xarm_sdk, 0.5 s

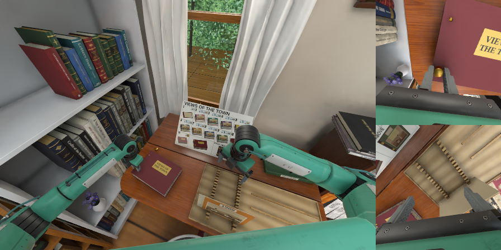R 401 -201 222, 1 0 -100, -84 -54 -1, 110. L 539 247 64, 0 0 -100, -57 -82 0, 21. Base. Head -6 45. Camera 138 20 776, 70 -9 -71, -10 -99 2
right.set_servo_cartesian([401.1, -201.0, 222.4, -179.6, -0.1, -57.4])
right.set_gripper_position(850)
left.set_servo_cartesian([538.6, 246.7, 64.0, -179.9, 0.4, -34.6])
left.set_gripper_position(163)
base.move(0.0, 0.0, 0.0)
head.move(-5.9, 45.1)

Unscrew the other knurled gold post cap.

right.set_servo_cartesian([401.0, -201.2, 222.5, -179.6, -0.1, -57.4])
left.set_servo_cartesian([538.3, 246.0, 63.5, -179.6, 0.2, 26.1])
left.set_gripper_position(0)
base.move(0.0, 0.1, 0.0)
head.move(-6.0, 45.3)
